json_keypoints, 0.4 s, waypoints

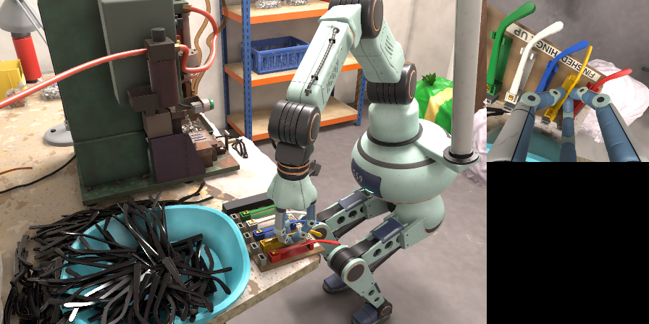R 497 329 31, 0 0 -100, 1 100 0, 6, tips 0 -12 147, 8 6 147, -9 6 147. Base. Camera 847 926 593, -34 -80 -49, -92 40 -3
{"arm": {"points": [496.6, 329.9, 150.5, 496.9, 316.6, 30.6, 497.2, 342.1, 30.5], "thumb": [0.0, -12.0, 146.6], "index": [8.4, 5.6, 147.1], "middle": [-8.6, 5.6, 146.9]}, "base": [0.0, 0.0, 0.000]}

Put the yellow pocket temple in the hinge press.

{"arm": {"points": [496.5, 329.9, 177.1, 496.9, 318.2, 57.2, 497.2, 340.7, 57.1], "thumb": [0.0, -9.2, 145.4], "index": [9.1, 3.2, 146.2], "middle": [-8.5, 2.6, 146.4]}, "base": [-0.1, 0.1, 0.000]}
